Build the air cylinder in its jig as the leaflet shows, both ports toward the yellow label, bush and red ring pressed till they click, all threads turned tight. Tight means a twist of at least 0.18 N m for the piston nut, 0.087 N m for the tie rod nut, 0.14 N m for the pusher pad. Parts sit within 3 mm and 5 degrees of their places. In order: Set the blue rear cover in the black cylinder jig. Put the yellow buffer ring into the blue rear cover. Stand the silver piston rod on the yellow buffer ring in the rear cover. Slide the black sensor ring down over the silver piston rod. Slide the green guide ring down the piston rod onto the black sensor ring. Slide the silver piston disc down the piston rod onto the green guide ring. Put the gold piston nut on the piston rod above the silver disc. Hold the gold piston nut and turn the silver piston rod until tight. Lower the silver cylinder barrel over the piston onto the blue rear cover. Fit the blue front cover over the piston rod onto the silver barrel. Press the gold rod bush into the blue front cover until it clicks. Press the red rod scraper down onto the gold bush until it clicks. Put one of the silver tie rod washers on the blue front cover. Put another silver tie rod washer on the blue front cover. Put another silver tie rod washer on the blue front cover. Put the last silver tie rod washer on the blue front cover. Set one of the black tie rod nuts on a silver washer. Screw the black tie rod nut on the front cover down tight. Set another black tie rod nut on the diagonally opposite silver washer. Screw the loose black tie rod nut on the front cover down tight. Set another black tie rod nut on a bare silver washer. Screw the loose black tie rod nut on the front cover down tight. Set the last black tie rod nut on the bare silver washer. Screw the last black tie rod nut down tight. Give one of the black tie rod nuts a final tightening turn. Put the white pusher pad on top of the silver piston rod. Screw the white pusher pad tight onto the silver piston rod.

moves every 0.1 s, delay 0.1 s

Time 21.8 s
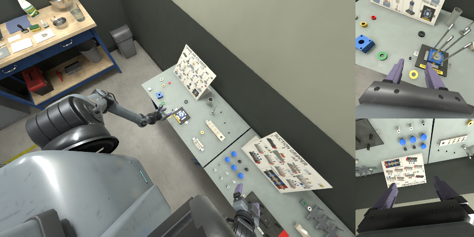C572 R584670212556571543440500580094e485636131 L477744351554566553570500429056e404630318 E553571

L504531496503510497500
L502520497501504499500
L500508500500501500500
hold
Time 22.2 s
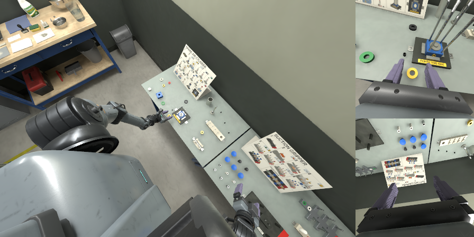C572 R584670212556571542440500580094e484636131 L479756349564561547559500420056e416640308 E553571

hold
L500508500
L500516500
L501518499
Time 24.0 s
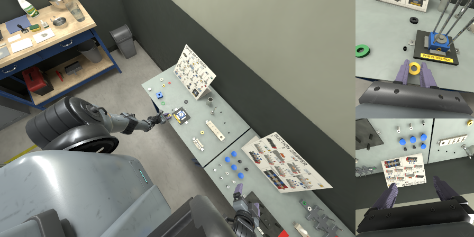C572 R584670212556571543440500580094e485636131 L478763350564561547559500420030e431648296 E553571

L498471501500499500500e461474543
L501464499
L503459500500497500500
L506453501500495500500
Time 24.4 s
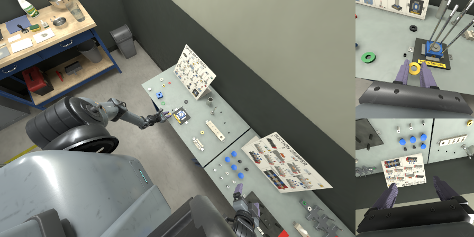C572 R584670212556571543440500580094e485636131 L479752350563562548561500420030e414637313 E553571

L511449500500493499500
L515449502500489499500
L519453503500486499500
L522462503500484499500
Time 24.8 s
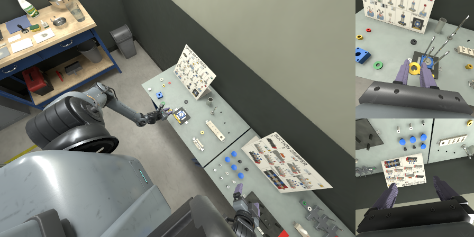C572 R584671212556571543440500580094e485636131 L483730350556562555570500428030e404624325 E553571

L524471503500482500500
L524480502501481500500
L523487502501482500500
L522494501500482500500
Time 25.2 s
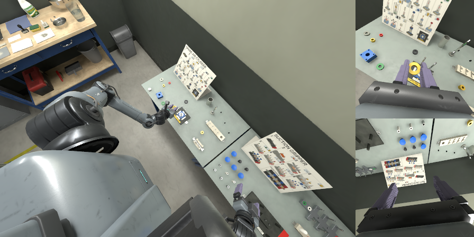C572 R584671212556571543440500580094e484636131 L492717351540562568586500449030e407626325 E553571

L521499502500482500500e535523486
L521505501500482500500
L519509501500484500500
L514512499500488500500
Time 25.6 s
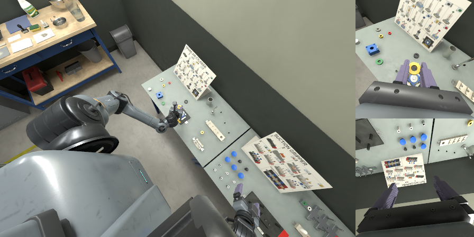C572 R584670212556571543440500580094e484636131 L502716352521562576596500474030e421636318 E553571

L507511500500493500500
L502506500
hold
hold
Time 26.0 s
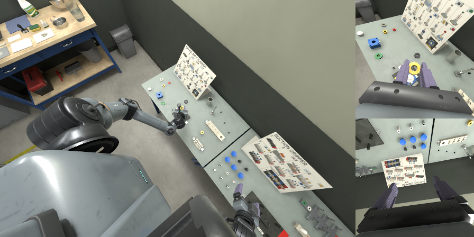C572 R584670212556571543440500580094e484636131 L506720352511562578599500486030e430640313 E553571

hold
L500501499
L500504498
L500510497
L500516499
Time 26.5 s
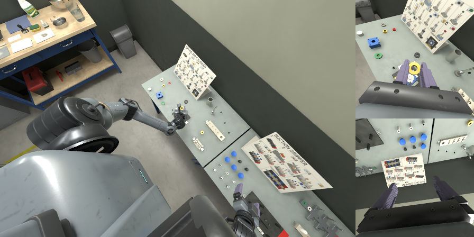C572 R584670212556571543440500580094e485636131 L506721351512562578599500485030e431641312 E553571

L499521500
L500524499
L500526499
L500525500500500500500
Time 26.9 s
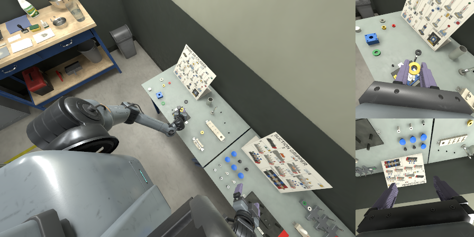C572 R584670212556571543440500580094e485636131 L505730351512562578599500485030e434643308 E553571

L500525500
L501525500
L500525500
L500524500
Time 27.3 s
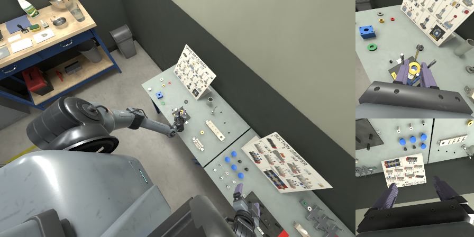C572 R584670212556571542440500580094e485636131 L506741351512561578599500485030e440646301 E553571

L500521499
L500516499
L500511500
L500508500
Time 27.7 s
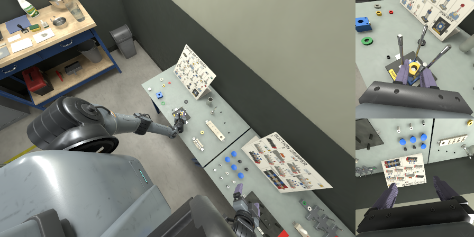C572 R584670212556571542440500580094e484636131 L506750351512562578599500485030e449647295 E553571

L500505500
hold
hold
L500500500500500500510
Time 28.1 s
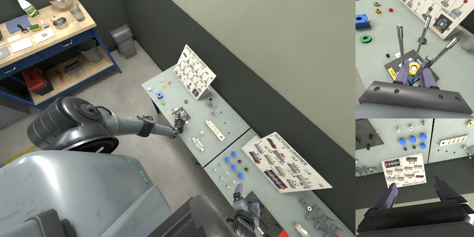C572 R584670212556571543440500580094e484636131 L506753351512562578599500486030e453647293 E553571

L500500500500500500503
L500500499
L499500493
L498500486
L497497483
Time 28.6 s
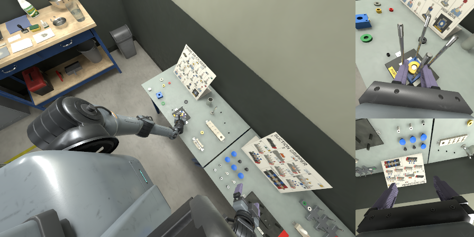C572 R584670212556571543440500580094e485636131 L505753349511562578599500486033e452647292 E553571

L498491485
L499480493
L500470498
L499465501
